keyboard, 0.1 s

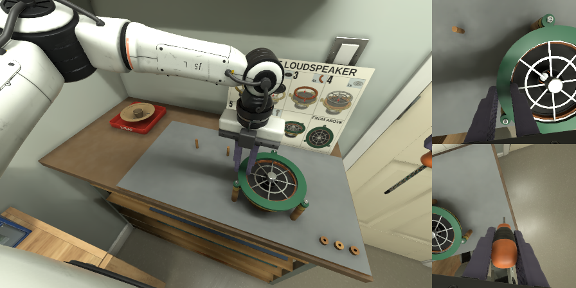R 367 184 178, 0 100 0, 72 0 -69, 29. L 74 368 276, 0 100 1, 94 0 -33, 21. Base. Head 15 45. Camera 476, 0 71 71, 100 0 0

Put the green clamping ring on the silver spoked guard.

R> x10 L> z13
